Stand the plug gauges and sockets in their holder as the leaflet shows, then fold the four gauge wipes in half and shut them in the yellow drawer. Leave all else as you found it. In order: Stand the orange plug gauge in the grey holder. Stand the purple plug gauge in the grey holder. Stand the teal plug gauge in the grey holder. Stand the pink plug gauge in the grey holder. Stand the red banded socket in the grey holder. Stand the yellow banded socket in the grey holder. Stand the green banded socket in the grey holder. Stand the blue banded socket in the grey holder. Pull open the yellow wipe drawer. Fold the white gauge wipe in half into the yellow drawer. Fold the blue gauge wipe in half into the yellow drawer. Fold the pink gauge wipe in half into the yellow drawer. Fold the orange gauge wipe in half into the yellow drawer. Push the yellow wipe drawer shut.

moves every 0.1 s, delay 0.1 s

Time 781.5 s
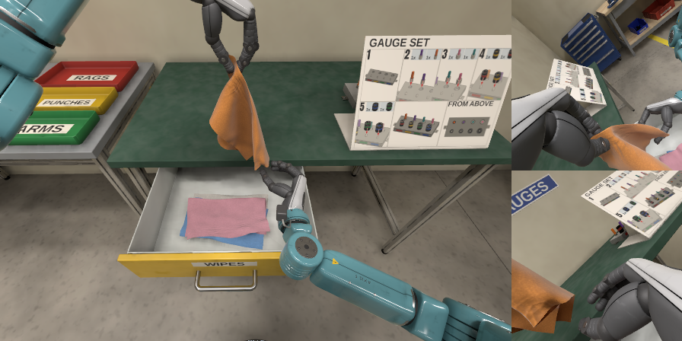C549 R509603340435510576576500565022t515528625i521565626m504565625e584604255 L490541347500600500402500481000t516459623i516444625m505445623e425529301 E500549

hold
hold
hold
hold
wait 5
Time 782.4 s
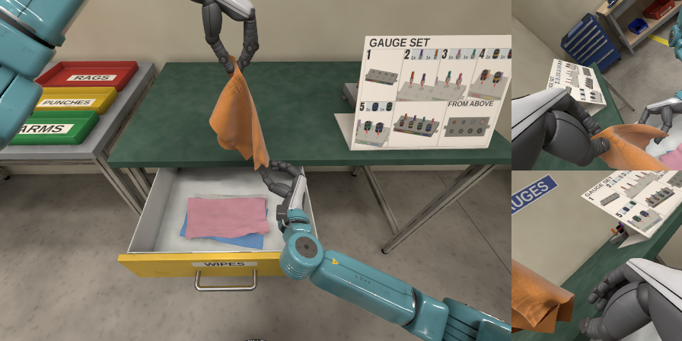C549 R509603340435510576576500565022t515528625i521565626m504565625e584604255 L490541347500600500402500481000t516459623i516444625m505445623e425529301 E500549

hold
hold
hold
hold
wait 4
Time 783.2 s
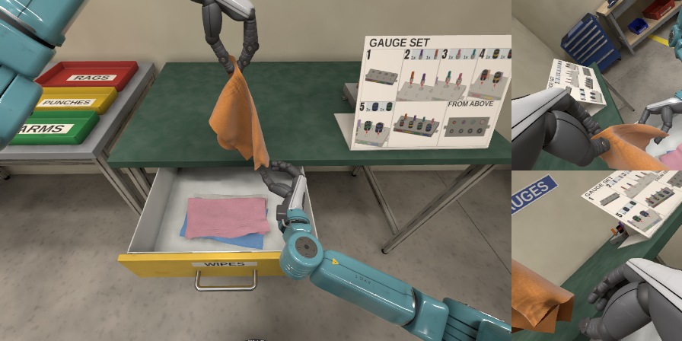C549 R509603340435510576576500565022t515528625i521565626m504565625e584604255 L490541347500600500402500481000t516459623i516444625m505445623e425529301 E500549

hold
hold
hold
hold
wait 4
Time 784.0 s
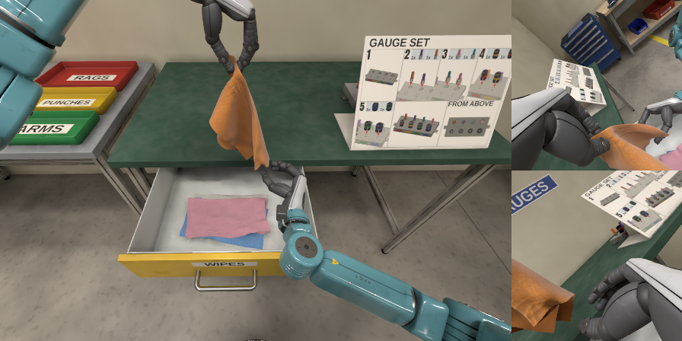C549 R509603340435510576576500565022t515528625i521565626m504565625e584604255 L490541347500600500402500481000t516459623i516444625m505445623e425529301 E500549

hold
hold
hold
hold
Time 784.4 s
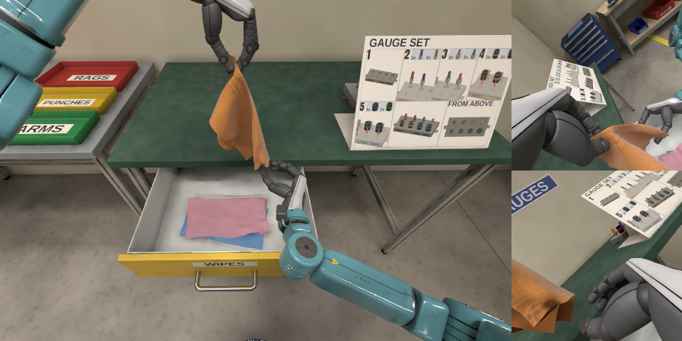C549 R509603340435510576576500565022t515528625i521565626m504565625e584604255 L490541347500600500402500481000t516459623i516444625m505445623e425529301 E500549

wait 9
R495499507e492503500
R491499514e483505500
R488498517e479506499
R489497515e479506499
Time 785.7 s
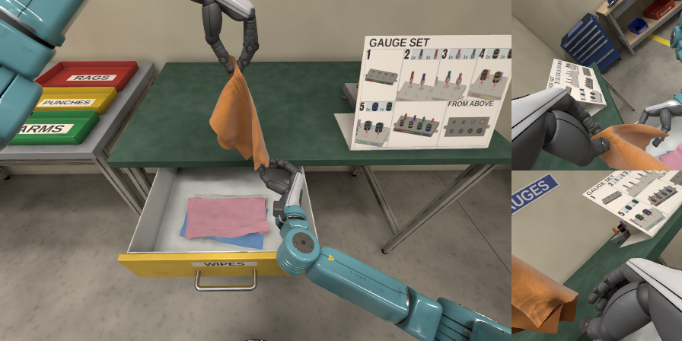C549 R506603344435510576576500565022t515528625i521565626m504565625e578606255 L490541347500600500402500481000t516459623i516444625m505445623e425529301 E500549

R491496511e482504500
R492495509e486503500
R494495507e489502500
R496497504e491502498
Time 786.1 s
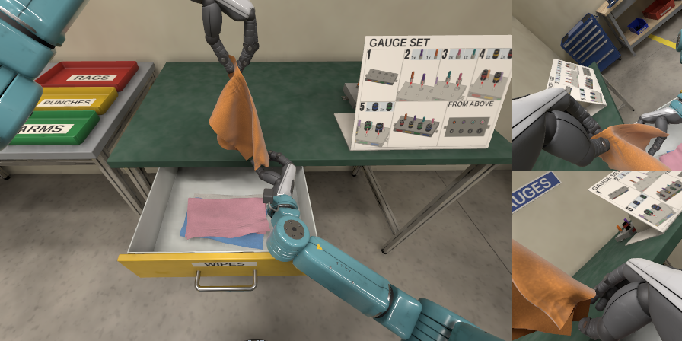C549 R502601349435510575576500565022t515528625i521565626m504565625e571607255 L490541347500600500402500481000t516459623i516444625m505445623e425529301 E500549

R498499502e495501498
hold
hold
L500500500
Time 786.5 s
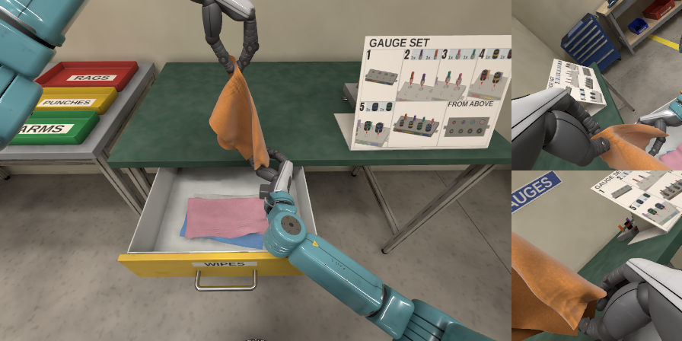C549 R502600349435510576576500565022t515528625i521565626m504565625e570608255 L490541347500600500402500481000t516459623i516444625m505445623e425529301 E500549

hold
hold
hold
hold
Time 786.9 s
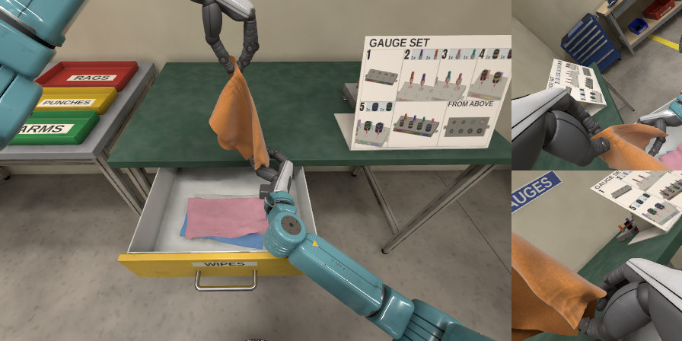C549 R502600349435510576576500565022t515528625i521565626m504565625e570608255 L490541347500600500402500481000t516459623i516444625m505445623e425529301 E500549

hold
hold
hold
hold
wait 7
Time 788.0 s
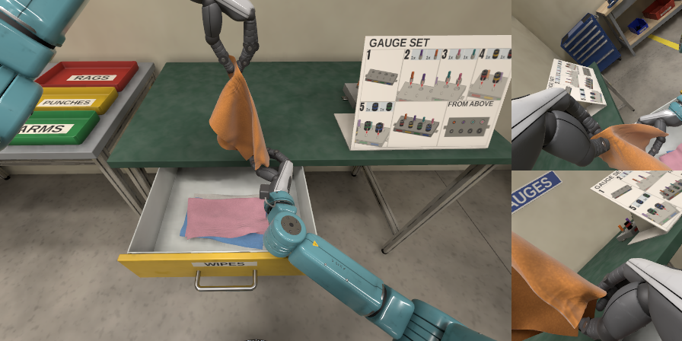C549 R502600349435510576576500565022t515528625i521565626m504565625e570608255 L490541347500600500402500481000t516459623i516444625m505445623e425529301 E500549

hold
hold
hold
hold
hold
